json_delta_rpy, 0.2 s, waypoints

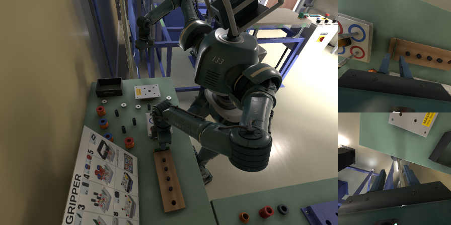R 258 -431 156, 0 0 -100, 95 30 0, 50. L 386 150 84, 0 0 -100, 20 98 0, 25. Base. Camera 554 527 728, -31 -61 -73, -91 41 4

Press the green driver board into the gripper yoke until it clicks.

{"right": {"position": {"x": -0.1, "y": -0.2, "z": 0.1}, "rotation": {"roll": -0.1, "pitch": 0.0, "yaw": 0.2}}, "left": {"position": {"x": 0.9, "y": -1.0, "z": -14.0}, "grip": 0.18}, "base": {"forward": -0.3, "left": 0.2, "turn_left": 0.0}}
